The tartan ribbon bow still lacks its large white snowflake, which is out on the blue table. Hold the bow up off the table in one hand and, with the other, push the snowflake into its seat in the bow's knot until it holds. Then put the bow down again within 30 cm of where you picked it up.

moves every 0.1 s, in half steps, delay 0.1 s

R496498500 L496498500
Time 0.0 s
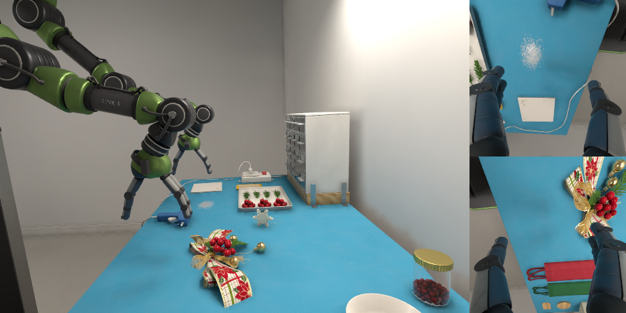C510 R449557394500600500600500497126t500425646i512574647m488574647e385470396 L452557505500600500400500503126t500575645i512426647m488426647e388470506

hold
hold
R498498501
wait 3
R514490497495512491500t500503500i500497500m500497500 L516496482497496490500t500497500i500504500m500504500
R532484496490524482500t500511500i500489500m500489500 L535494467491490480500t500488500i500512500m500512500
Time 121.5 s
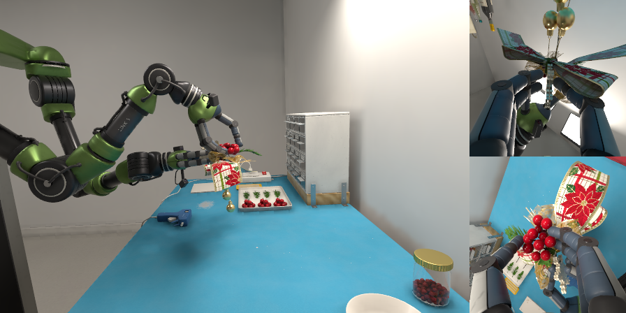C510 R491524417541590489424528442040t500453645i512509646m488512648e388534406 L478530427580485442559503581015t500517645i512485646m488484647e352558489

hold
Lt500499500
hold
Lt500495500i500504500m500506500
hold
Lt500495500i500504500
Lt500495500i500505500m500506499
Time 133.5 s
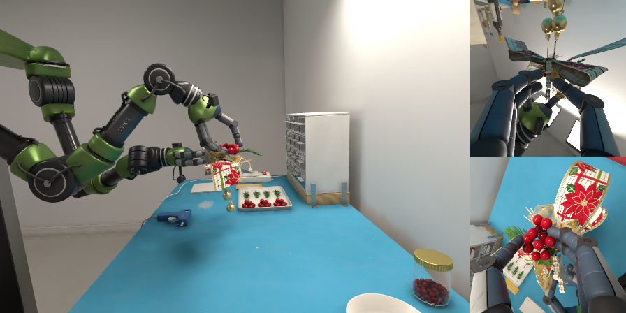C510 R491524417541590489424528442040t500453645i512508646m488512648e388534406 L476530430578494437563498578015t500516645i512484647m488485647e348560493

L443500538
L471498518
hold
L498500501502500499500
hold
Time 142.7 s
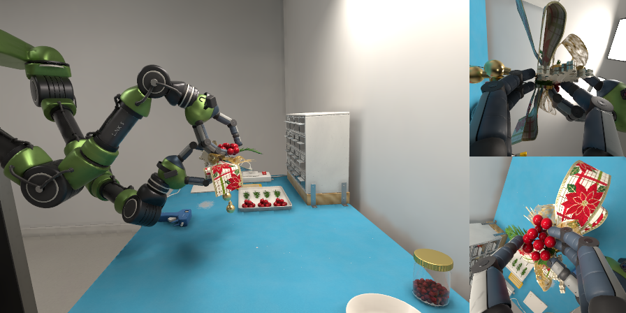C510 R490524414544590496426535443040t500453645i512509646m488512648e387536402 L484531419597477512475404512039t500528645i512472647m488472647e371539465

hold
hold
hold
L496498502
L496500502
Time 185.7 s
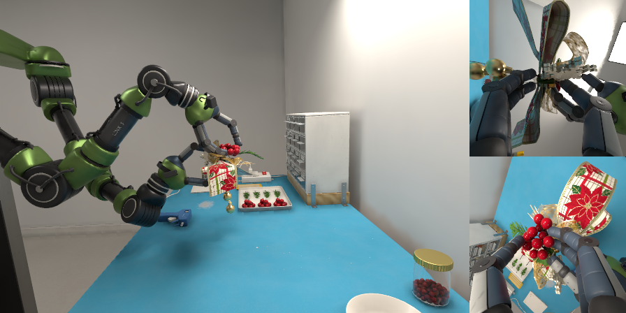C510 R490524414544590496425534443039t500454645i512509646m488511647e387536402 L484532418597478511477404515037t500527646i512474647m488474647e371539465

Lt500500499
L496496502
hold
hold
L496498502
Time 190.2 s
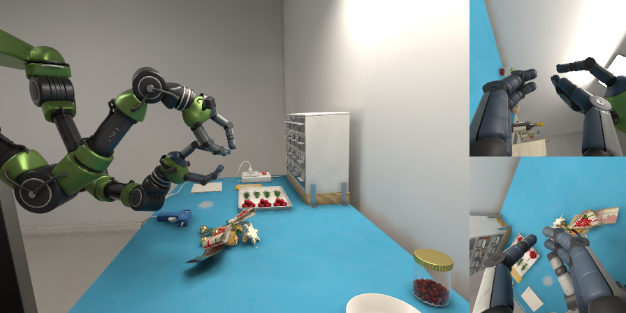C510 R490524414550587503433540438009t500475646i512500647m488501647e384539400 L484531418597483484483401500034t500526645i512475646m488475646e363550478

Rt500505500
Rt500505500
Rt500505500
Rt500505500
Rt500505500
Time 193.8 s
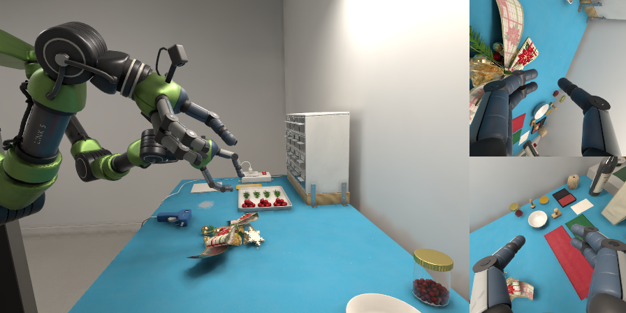C510 R490512345571563468456503410072t500455646i512544646m488544646e383535371 L494549426568573502572433517031t500525646i512476646m488477647e375539470

R513478486455484488500 L464564467501530536500
R512478489455484488500 L461562466500532534500
R508482493466486491500 L467546472499526528500
L480528484498518517500
R500492500492496498500 L490510494
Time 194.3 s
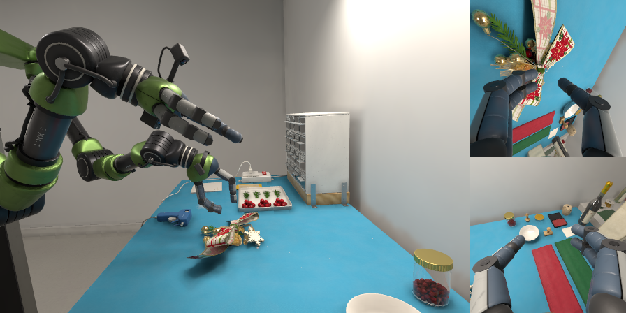C510 R493508341579545460466479409072t500455646i512544646m488544646e382536372 L487563419547588492588453500031t500525646i512476646m488477647e375539471

hold
R498496501
hold
R498496501495498498500 L501504502
R504490498484494495500 L514528501500498500500
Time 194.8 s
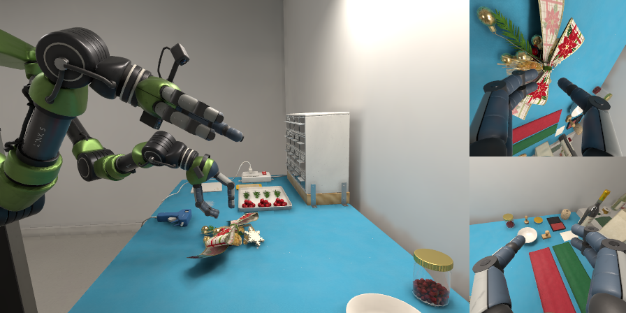C510 R493507341581543459467476409072t500455646i512544646m488544646e382536372 L486564417544589490590456497031t500525646i512476646m488477647e375539472

R508484498470488491500 L525550500502498499500
R511480499460484490500 L527558499
R511478499456482490500 L524550498
R510476501454482491500 L517536498
R508476502454482491500 L511526499
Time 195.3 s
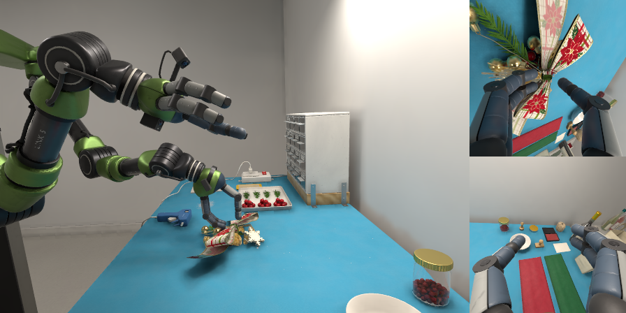C510 R495504340586530459473458413072t500455646i512544646m488544646e382536372 L491574417544589491590456497031t500525646i512477646m488477647e378536471

R508476507456480490500 L506520499i500499501
R508480507459482492500 L504516500
R506486506472488495500
Li500496502m500498501
hold
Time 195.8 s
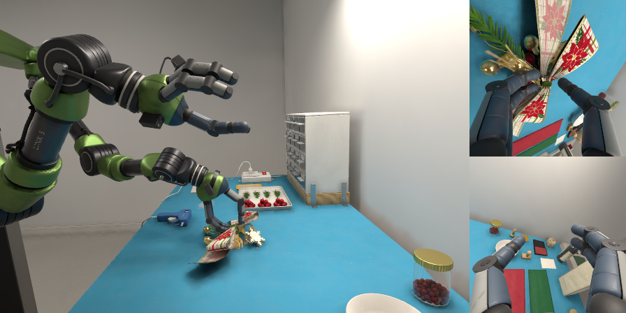C510 R497500341592514463480437425072t500455646i512544646m488544646e382537373 L493576416544589491590456497029t500525646i512480645m488478646e380534470

Li500494502m500497501
Lm500496501
Li500493502
hold
Li500492503m500496501
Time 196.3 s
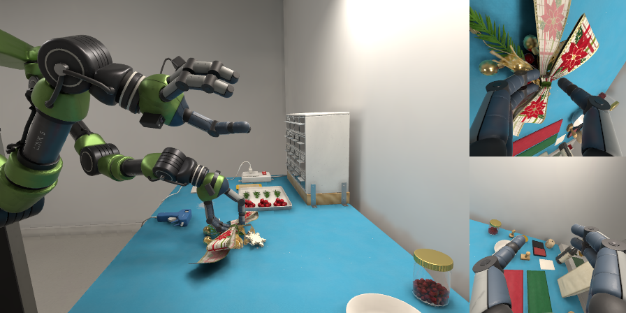C510 R497500341592514463480436426072t500455646i512544646m488544646e382537373 L493576416544589491590456497029t500525646i512479646m488478646e380534470

hold
R500494504490496499500 L497508504499500507500i500491502m500495501
R504490507478490498500 L496508505501500518500i500491502
R506486511466484496500 L495506503501502527500i500490502
R507484512459482495500 L495504503502502533500
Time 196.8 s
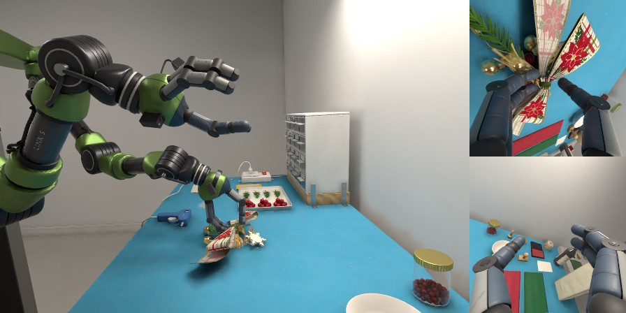C510 R498499341593512464481433428072t500455646i512544646m488544646e382537373 L493576417541591491591459497030t500525646i512479647m488477647e381533469

R504484511466484496500 L495502503501502527500
R500488509477490496500 Li500491501m500497500
hold
R497496504 Li500495500
Li500497500m500501500
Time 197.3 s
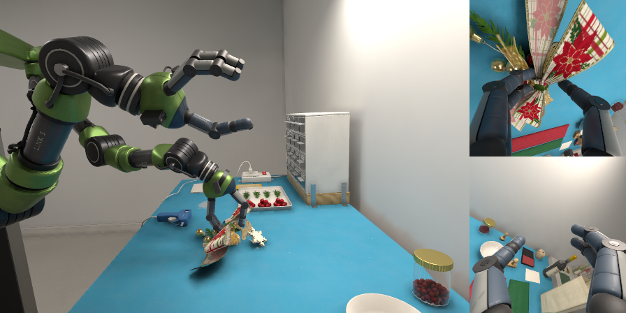C510 R499497343596503472485420441072t500455646i512544646m488544646e381537373 L492577417526596491596473496035t500525646i512472648m488473647e387526468

Li500499500m500502500
Li500501500m500503500
Lm500503500
Li500501500m500503499
Li500501500m500503499
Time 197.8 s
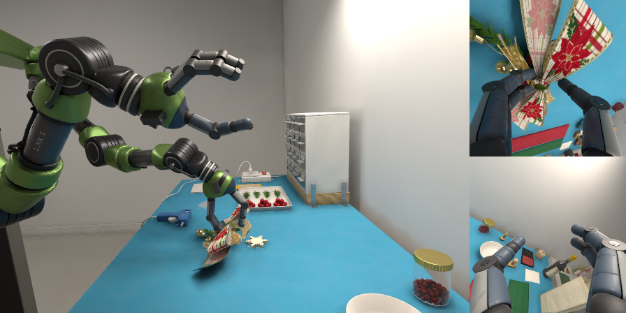C510 R499497343596503472485420441072t500455646i512544646m488544646e381537373 L492577417526596491596474496034t500525646i512473647m488475647e387526468

Li500502500m500503499
hold
Li500502500
hold
Li500502500m500501500
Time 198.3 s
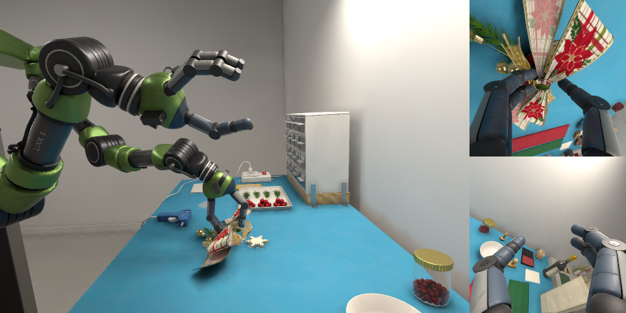C510 R499497343596503472485420441072t500455646i512544646m488544646e381537373 L492577417526596491596473496032t500525646i512475647m488477646e387526468

hold
hold
hold
Li500500499m500499501
hold
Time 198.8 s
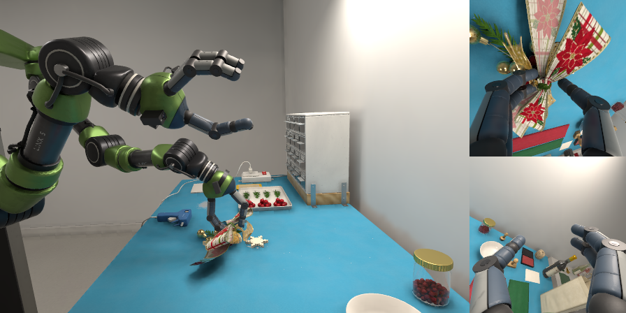C510 R499497343596503472485420441072t500455646i512544646m488544646e381537373 L492577417526596491596473496030t500525646i512477647m488478646e387526468

Li500500499
Lm500499500
hold
R500496504496498500500 L497496504
R500492509483492498500 L495492503m500499500
R502490512474488498500 L495490503
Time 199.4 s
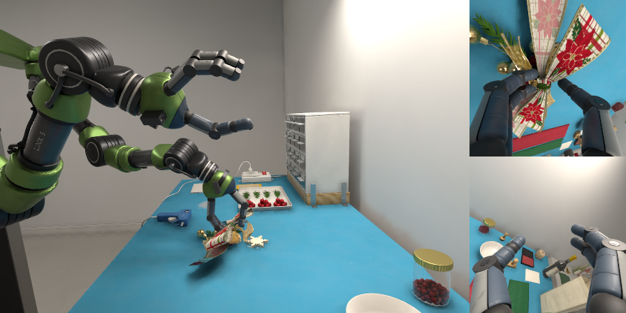C510 R499497343596503472485420442072t500455646i512544646m488544646e381537373 L492577417526596491596473496031t500525646i512477646m488477647e387526468

R500490512477490496500 L495490503i500500501m500499500
hold
R498496505
hold
hold
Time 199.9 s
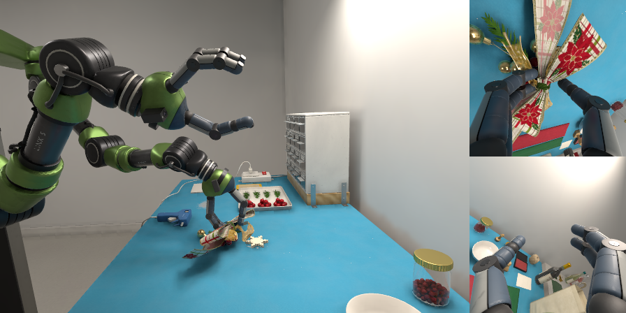C510 R499496344597498477487414451072t500455646i512544646m488544646e381537373 L492576417526596491596473496032t500525646i512476647m488476647e386527468

hold
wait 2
R498494508486494499500 L495498503t500498500i500503500m500502500
R499490514471488497500 Lt500494500i500506500m500505500
R499490519460482497500 Lm500505500
R501490522457480496500 L495498503t500494500i500506500m500505500
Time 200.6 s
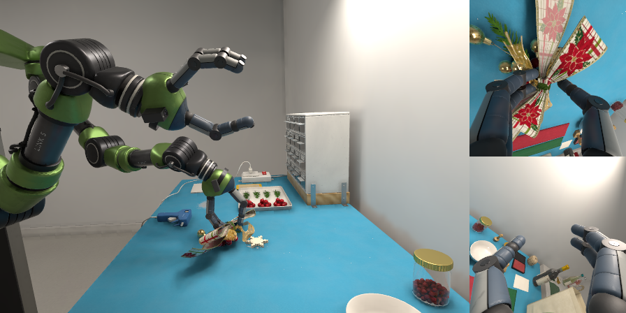C510 R500495345598497480488411456072t500455646i512544646m488544646e381537373 L492576417526596491596473496028t500523646i512478647m488477647e386527468

R501492522455480497500 Lt500494500i500506500m500505500
R500492525455480497500 L496498502t500494500i500507500m500505500
R498494526455478497500 Lt500499500i500507500m500506500
R497496524458480498500 Li500508499m500506499
R497498520470486498500 Li500508499m500507499
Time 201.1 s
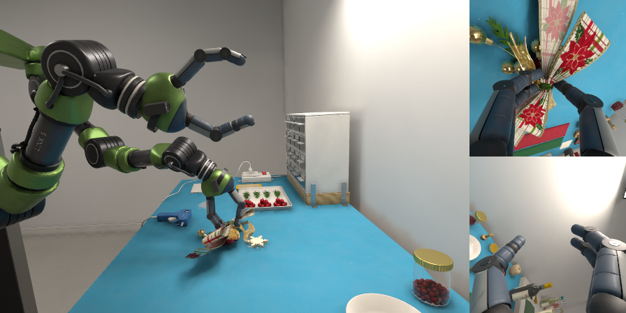C510 R500494350599491496490402483072t500455646i512544646m488544646e381537373 L491576417526596491596473496016t500517646i512485648m488483647e386527468

Li500508499m500507499
Li500508499m500503500
Li500508499m500501500
Li500509499m500500499
Lt500494498i500505498m500504499
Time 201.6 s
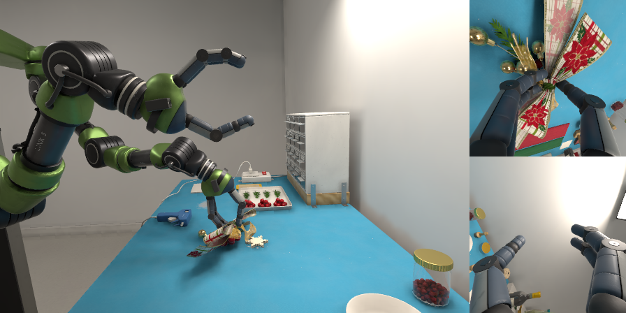C510 R500494352599490503490401496072t500455646i512544646m488544646e381537374 L491576417526596491596473496014t500520647i512492648m488487648e386527468

Lt500487495i500510495m500510496
Lt500481493i500514493m500514495
Lt500480492i500515492m500515494
hold
Li500512494
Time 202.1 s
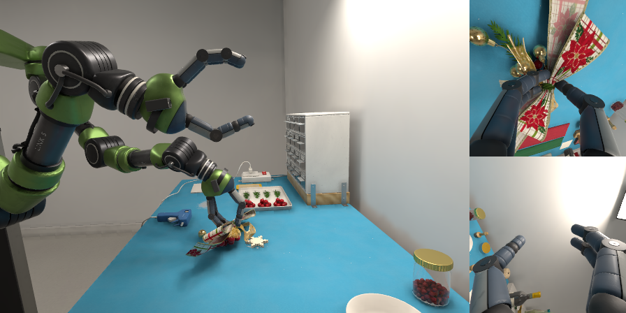C510 R500494352599490503490401495072t500455646i512544646m488544646e381537374 L491576417526596491596473496008t500517646i512496647m488488647e386527468

hold
hold
hold
hold
hold
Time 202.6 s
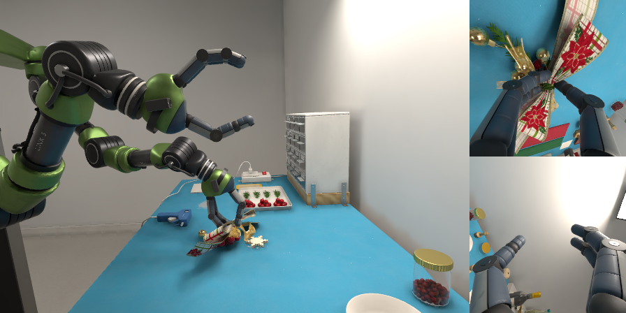C510 R500494352599490503490401495072t500455646i512544646m488544646e381537374 L491576417526596491596473496007t500517646i512498646m488488647e386527468

hold
hold
hold
hold
hold
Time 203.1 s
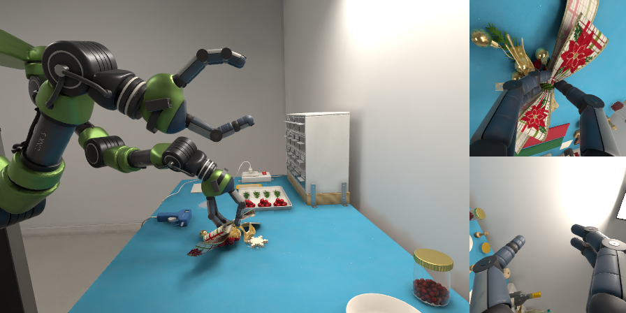C510 R500494352599490503490401495072t500455646i512544646m488544646e381537374 L491576417526596491596474496006t500517645i512499645m488488647e386527468

hold
hold
hold
hold
hold
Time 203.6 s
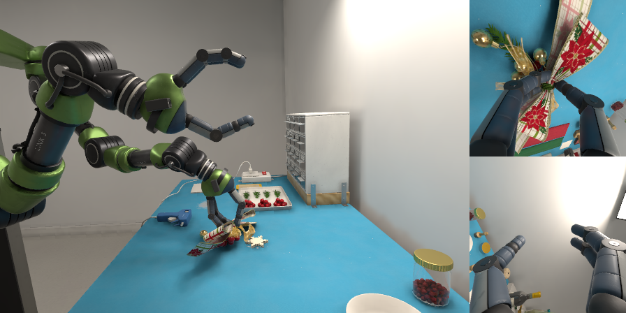C510 R500494352599490503490401495072t500455646i512544646m488544646e381537374 L491576417526596491596473496006t500516645i512500645m488488647e386527468

hold
hold
hold
hold
hold
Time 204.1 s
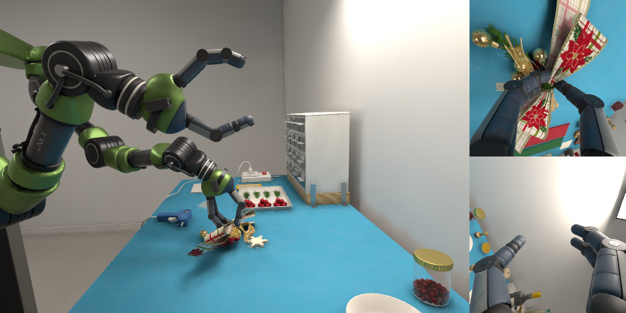C510 R500494352599490503490401495072t500455646i512544646m488544646e381537374 L491576417526596491596473496006t500516645i512500645m488488647e386527468

hold
hold
hold
hold
hold
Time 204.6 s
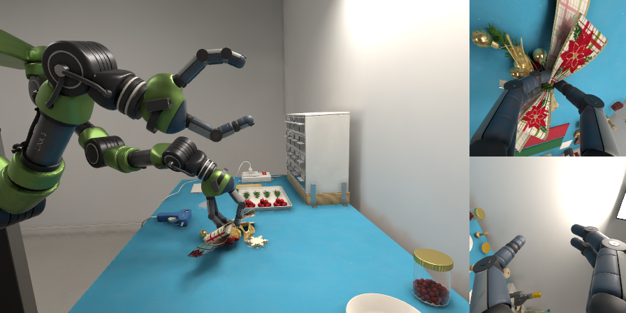C510 R500494352599490503490401495072t500455646i512544646m488544646e381537374 L491576417526596491596473496006t500516645i512500645m488488647e386527468

hold
hold
hold
hold
hold
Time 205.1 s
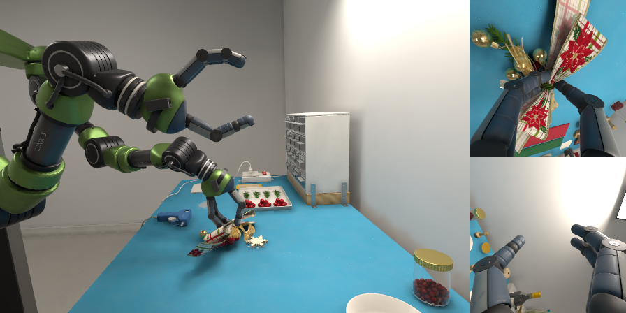C510 R500494352599490503490401495072t500455646i512544646m488544646e381537374 L491576417526596491596473496005t500516645i512500645m488488647e386527468

hold
hold
hold
hold
hold
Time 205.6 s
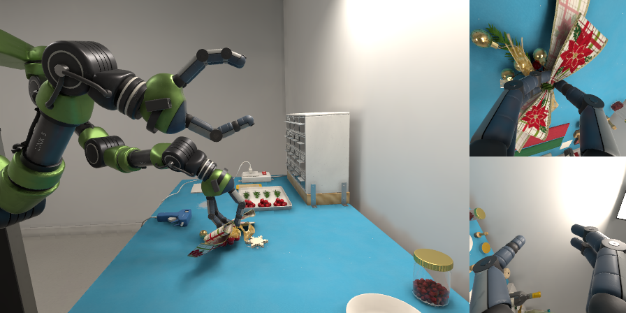C510 R500494352599490503490401495072t500455646i512544646m488544646e381537374 L491576417526596491596473496005t500516645i512500645m488488647e386527468

hold
hold
hold
hold
hold
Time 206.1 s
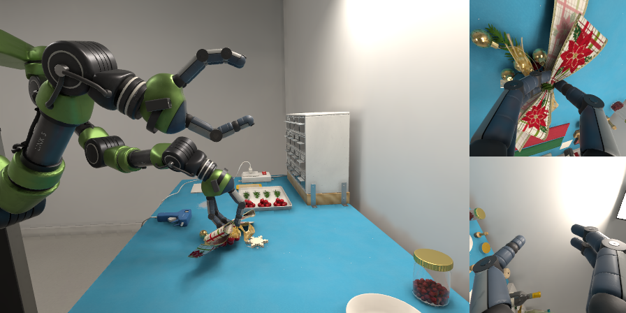C510 R500494352599490503490401495072t500455646i512544646m488544646e381537374 L491576417526596491596473496005t500516645i512500645m488488647e386527468

hold
hold
hold
hold
hold
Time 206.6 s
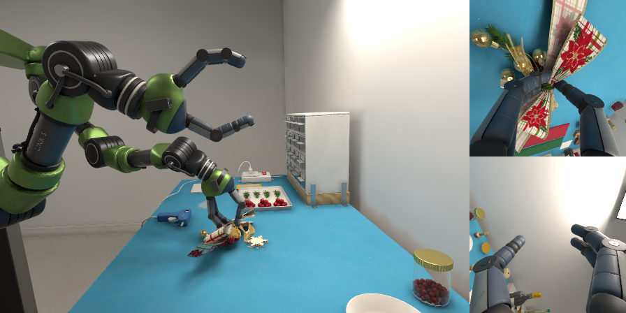C510 R500494352599490503490401495072t500455646i512544646m488544646e381537374 L491576417526596491596473496005t500516645i512500645m488488647e386527468

hold
hold
hold
hold
hold
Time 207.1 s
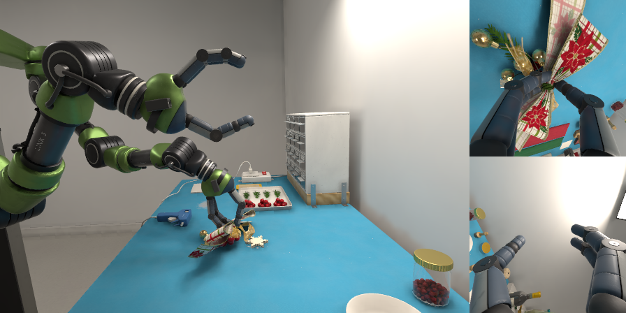C510 R500494352599490503490401495072t500455646i512544646m488544646e381537374 L491576417526596491596473496005t500516645i512501644m488488647e386527468

hold
hold
hold
hold
hold
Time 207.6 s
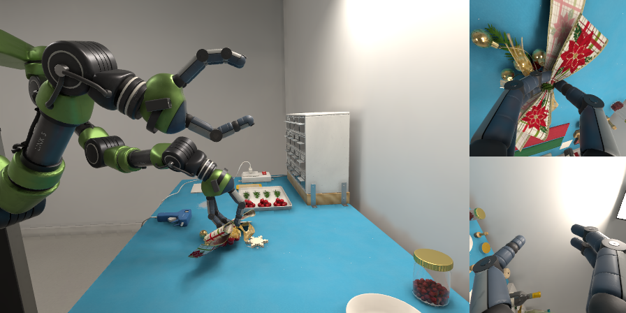C510 R500494352599490503490401495072t500455646i512544646m488544646e381537374 L491576417526596491596473496005t500516645i512501644m488488647e386527468

hold
hold
hold
hold
hold
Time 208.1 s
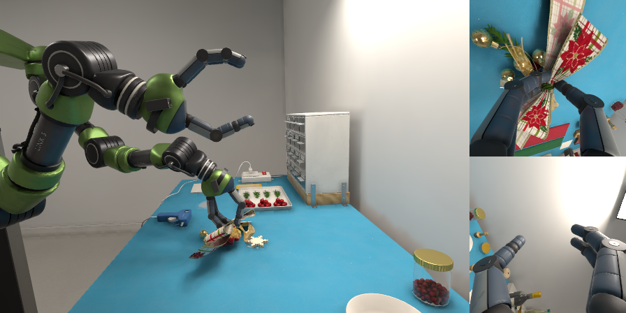C510 R500494352599490503490401495072t500455646i512544646m488544646e381537374 L491576417526596491596473496005t500516645i512501644m488488647e386527468

hold
hold
hold
hold
hold
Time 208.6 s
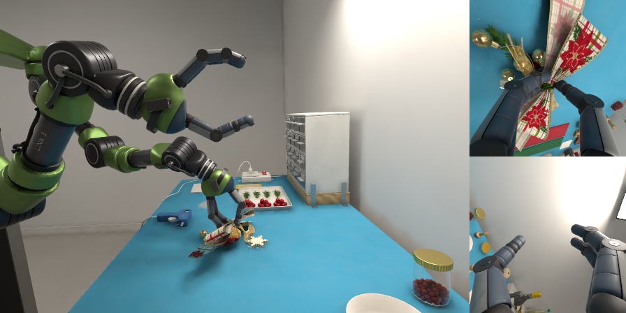C510 R500494352599490503490401495072t500455646i512544646m488544646e381537374 L491576417526596491596473496005t500516645i512501644m488487647e386527468

hold
hold
hold
hold
hold
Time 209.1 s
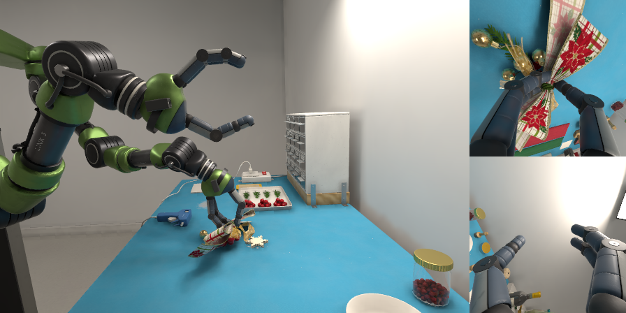C510 R500494352599490503490401495072t500455646i512544646m488544646e381537374 L491576417526596491596473496005t500516645i512501644m488487647e386527468

hold
hold
hold
hold
hold
